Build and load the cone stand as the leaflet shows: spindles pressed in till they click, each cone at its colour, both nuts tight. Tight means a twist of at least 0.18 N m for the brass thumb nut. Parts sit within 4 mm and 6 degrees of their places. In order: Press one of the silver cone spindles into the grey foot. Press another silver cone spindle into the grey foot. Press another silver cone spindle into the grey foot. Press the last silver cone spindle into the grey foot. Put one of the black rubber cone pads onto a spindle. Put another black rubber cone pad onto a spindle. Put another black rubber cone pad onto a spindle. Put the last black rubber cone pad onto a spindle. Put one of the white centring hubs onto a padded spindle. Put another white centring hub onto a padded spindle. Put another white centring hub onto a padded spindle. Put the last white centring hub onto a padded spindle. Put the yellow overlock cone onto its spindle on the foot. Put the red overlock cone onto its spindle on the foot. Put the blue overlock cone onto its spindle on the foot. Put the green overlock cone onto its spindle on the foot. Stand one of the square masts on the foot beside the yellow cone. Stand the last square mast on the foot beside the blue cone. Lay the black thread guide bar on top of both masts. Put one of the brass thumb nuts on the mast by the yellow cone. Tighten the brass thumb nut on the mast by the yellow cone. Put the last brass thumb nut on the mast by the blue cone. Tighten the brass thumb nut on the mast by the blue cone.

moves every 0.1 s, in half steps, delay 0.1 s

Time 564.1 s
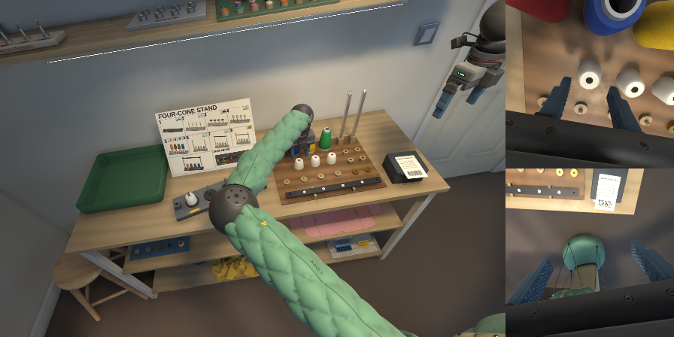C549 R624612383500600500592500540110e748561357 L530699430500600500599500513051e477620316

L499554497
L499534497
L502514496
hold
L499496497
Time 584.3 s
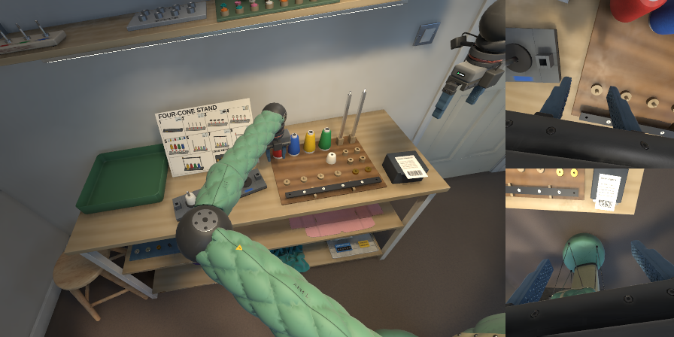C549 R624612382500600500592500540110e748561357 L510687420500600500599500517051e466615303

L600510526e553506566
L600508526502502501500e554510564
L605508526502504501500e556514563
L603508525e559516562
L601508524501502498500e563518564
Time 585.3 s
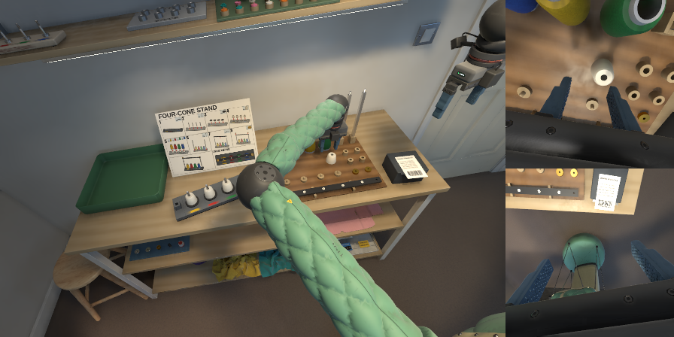C549 R624612383500600500592500540110e748561357 L564693434500600500599500513051e494616330

L521500503e525514521
L507498499
hold
hold
hold
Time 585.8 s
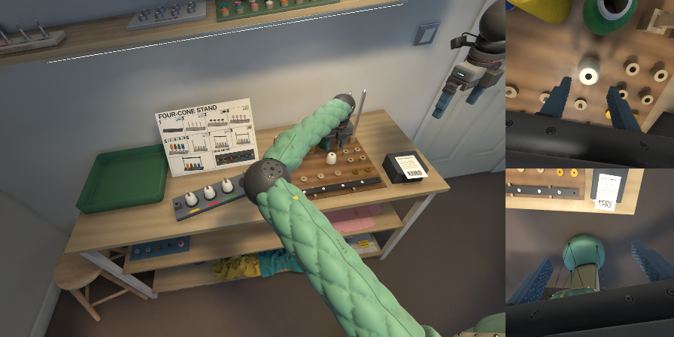C549 R624612383500600500592500540110e748561357 L568694435500600500599500513051e496617331

hold
hold
L496496495
hold
hold
hold
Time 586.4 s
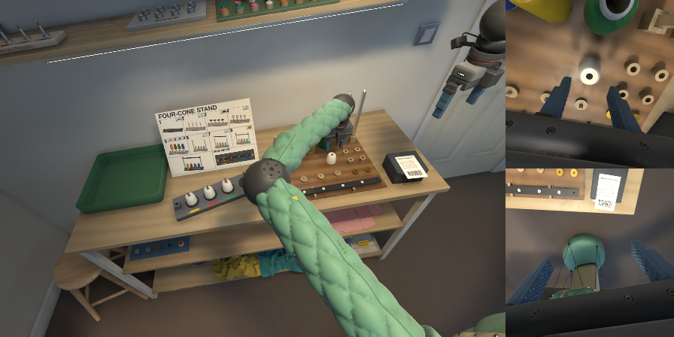C549 R624612383500600500592500540110e748561357 L567694435500600500599500513051e496617331

L498512499
L498532499
L498552499
L499560497e514542517
L497552496e513534514
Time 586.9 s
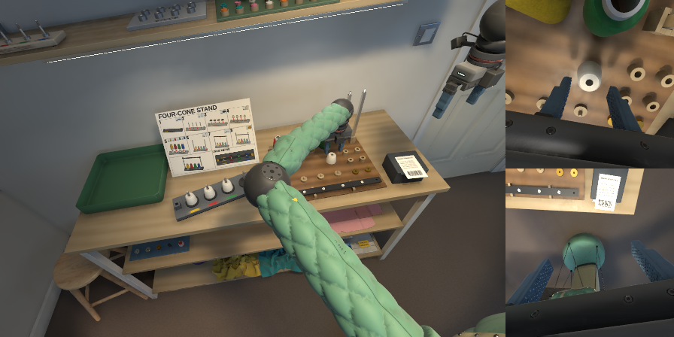C549 R624612383500600500592500540110e748561358 L567703435500600500599500513051e496623332

L499532497
L500514496
hold
hold
L498496499500500500460
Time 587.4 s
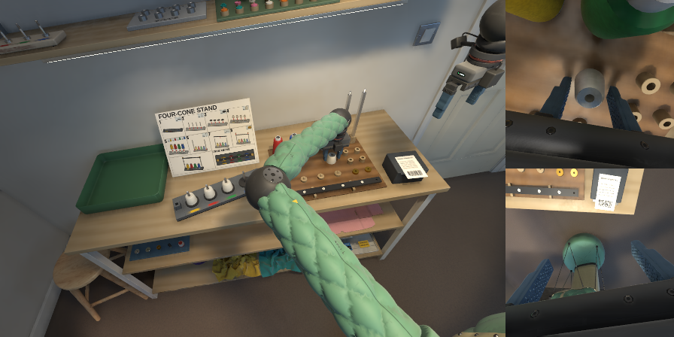C549 R624612382500600500592500540110e748561357 L567710435500600500599500513051e496625333

L498498499500500500460
L499498497500500500460
L499496497500500500460
hold
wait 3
L497488496
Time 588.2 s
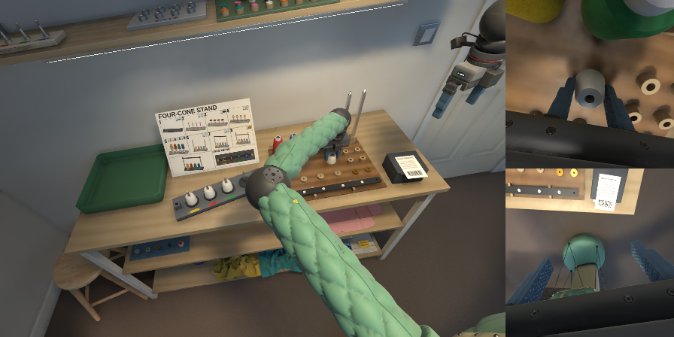C549 R624612383500600500592500540110e748561357 L567710435500600500599500513040e497625333

L491478495
L470474488
L447474480
L427470475e462492470
L413468472e458490465
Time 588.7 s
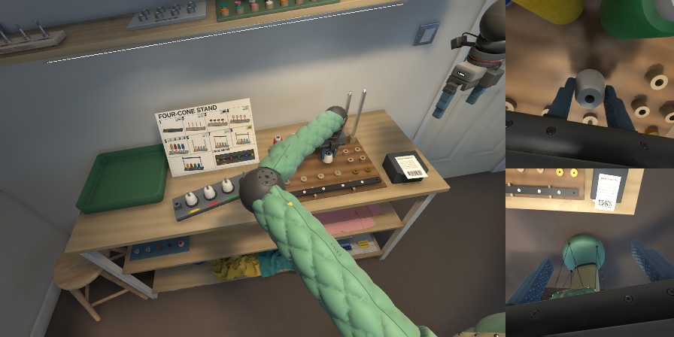C549 R624612383500600500592500540110e748561357 L559704432500600500599500513040e489621327

L406466471e455492461
L408468472e456498460
L406466471500504500500e455498457
L407468469500510500500e459500459
L405468473500514500500e462504461
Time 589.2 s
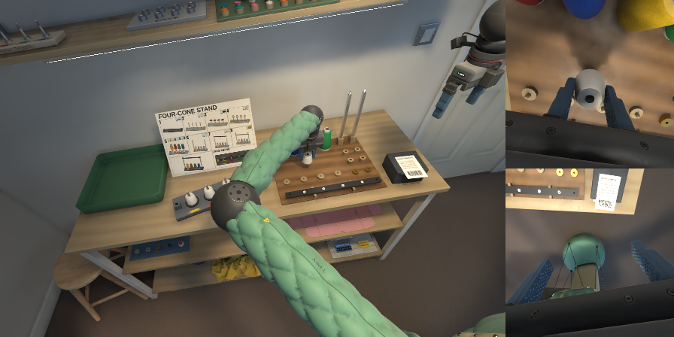C549 R624612383500600500592500540110e748561357 L533696425500600500599500511040e474617312

L405470473498516499500e465504460
L405468473500518500500e468498462
L407466474499518502500
L404464475499518502500
L404466475500518500500e475502466
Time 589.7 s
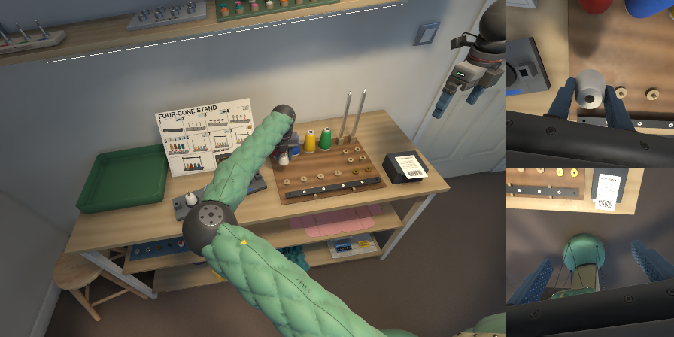C549 R624612383500600500592500540110e748561357 L510689419500600500600500496040e465616301

L404470475500514500500e480500471
L403474474500510500500e480506471
L404488472e481512473
L409498470
L426506473
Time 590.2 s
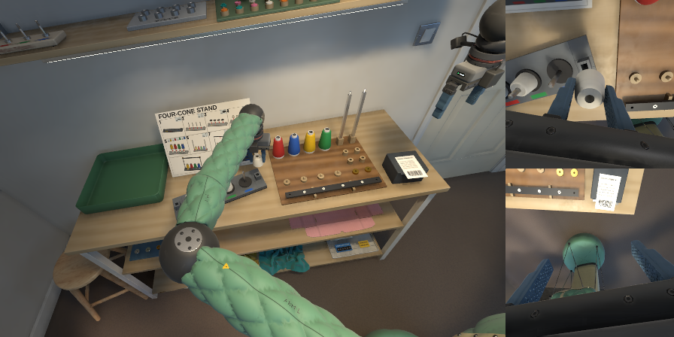C549 R624612382500600500592500540110e748561357 L480682412501600500599499485040e455616287

L440510476
L467508486
L484504491
L496500495
hold
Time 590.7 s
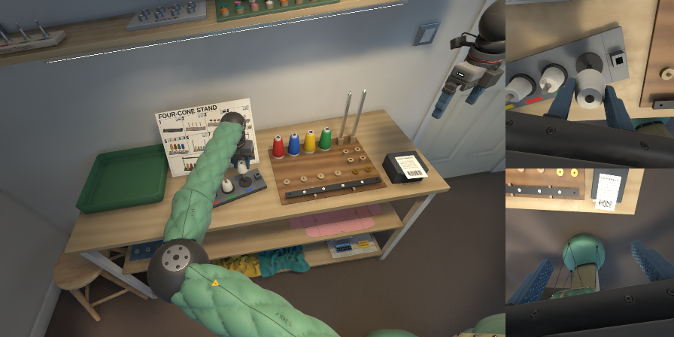C549 R624612382500600500592500540110e748561357 L469685408500600500599499485040e452618282

hold
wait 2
L503496499
L504496500
hold
hold
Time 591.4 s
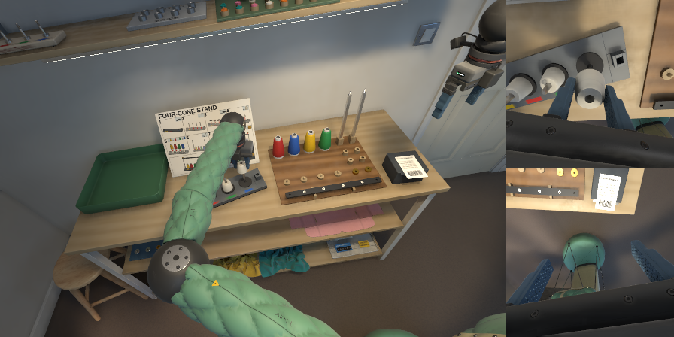C549 R624612382500600500592500540110e748561357 L469685409500600500599500485040e452618283

hold
L502506496e507504516
L502518496
L502522496
L501528498
L501538498
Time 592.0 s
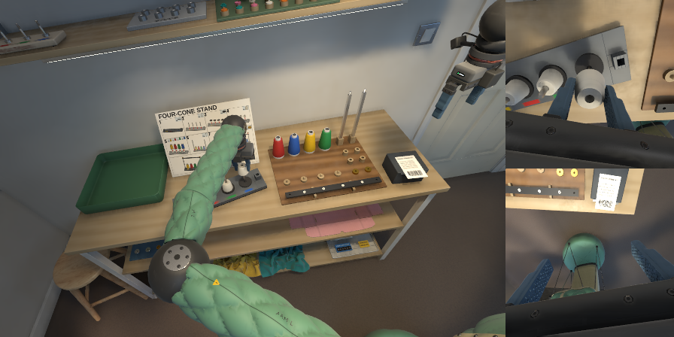C549 R624612382500600500592500540110e748561357 L469689408500600500599500485040e452619283

L501550498
L501550498e507526520
L501544498
L501526498
L502518496
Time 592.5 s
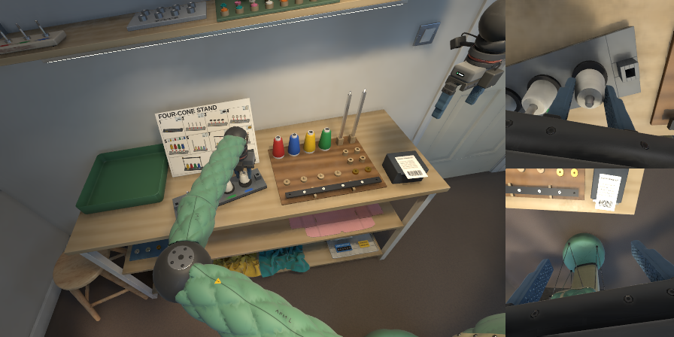C549 R624612382500600500592500540110e748561357 L469703408500600500599500485040e452625284

hold
hold
hold
L501498498500500500511
hold
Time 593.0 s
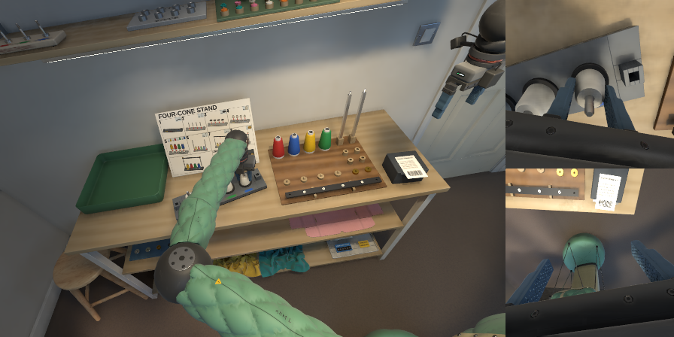C549 R624612382500600500592500540110e748561357 L469704408500600500599500485040e452626284

hold
hold
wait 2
L501482498
L501464498502500501507
L503450499
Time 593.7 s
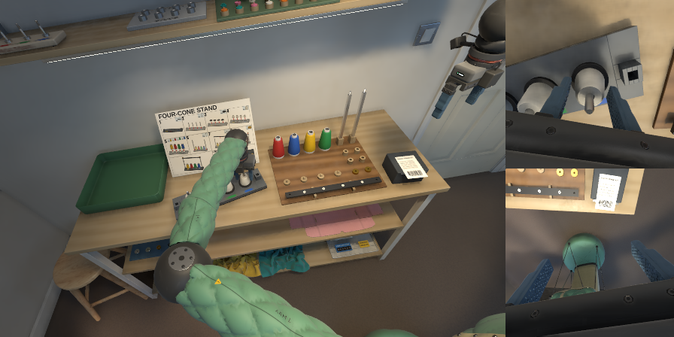C549 R624612382500600500592500540110e748561357 L469702408500600500599500485051e452625284

L504438500e510480515
L513430514e519476529
L526422528e527474542
L547434540e536480559
L561444550e544486570
